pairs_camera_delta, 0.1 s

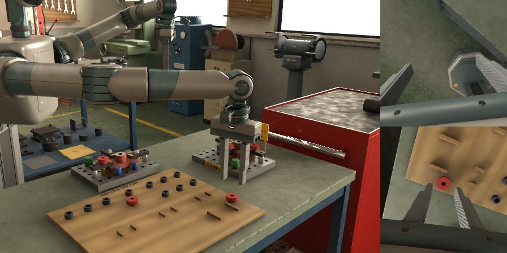R 118 140 1057, -1 95 31, -83 -18 53, 45. L -99 -252 1654, -1 95 31, -2 31 -95, 128. Base. Camera 540, 1 -95 -31

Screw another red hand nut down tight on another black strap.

R: position x=+1 y=+18 z=+6 rotation rx=+0.0 ry=+0.1 rz=+0.0 | L: position x=+0 y=+0 z=+0 rotation rx=+0.0 ry=+0.0 rz=+0.1 | base forward=+0 left=+0 turn_left=+0.0
